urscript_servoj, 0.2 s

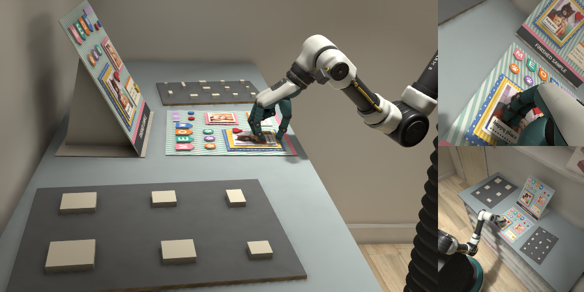R joints 24 6 112 -6 -96 17, 516 -293 27, 0 0 -100, 94 -34 0, 26, tips 15 26 125, 24 67 125, 6 68 125, -10 43 56, -22 41 51. Torso joints 273. Base. Camera 1152 750 506, -40 -83 -39, -91 42 4
servoj([0.4193, 0.1117, 1.9560, -0.1012, -1.6673, 0.2968])
rq_move(185)
set_thumb([0.015, 0.026, 0.125])
set_index([0.024, 0.067, 0.125])
set_middle([0.006, 0.068, 0.125])
set_ring([-0.010, 0.043, 0.056])
set_little([-0.022, 0.041, 0.051])
set_torso([0.273])
set_base([0.000, 0.000, 0.0000])

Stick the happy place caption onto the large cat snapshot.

servoj([0.4207, 0.1124, 1.9751, -0.1008, -1.6870, 0.2950])
rq_move(173)
set_thumb([0.015, 0.024, 0.125])
set_index([0.024, 0.069, 0.125])
set_middle([0.006, 0.071, 0.125])
set_ring([-0.010, 0.043, 0.061])
set_little([-0.021, 0.039, 0.056])
